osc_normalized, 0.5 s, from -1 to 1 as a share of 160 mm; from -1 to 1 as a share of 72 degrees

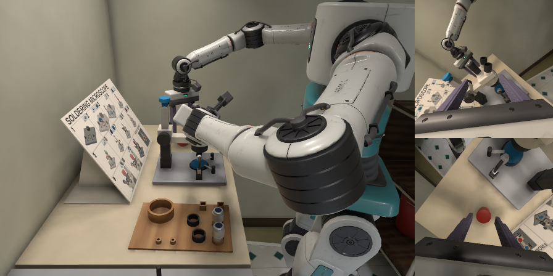R 575 -152 70, 0 0 -100, 58 82 0, 66. L 413 96 209, 31 -86 -40, -87 -9 -48, 92. Base. Camera 164 805 535, 27 -86 -43, -95 -32 3

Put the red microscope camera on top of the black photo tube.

[0.000, 0.000, 0.000, 0.000, 0.000, 0.000, -0.03, 0.015, -0.056, -0.218, -0.305, 0.288, 0.111, -0.44, 0.000, 0.000, 0.000]
